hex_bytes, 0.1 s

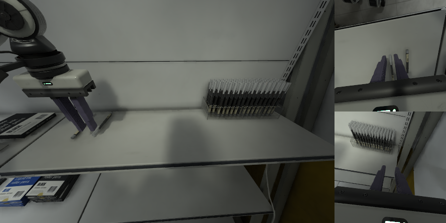R 470 53 144, -6 67 74, 100 0 9, 30. L -248 216 272, 0 99 14, -100 0 -4, 24. Base. Head 13 31. Camera 1367, 0 51 86, 100 0 0

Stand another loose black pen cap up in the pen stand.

800800800800800800C498097FC7FF7FE80A804D09800800800800800
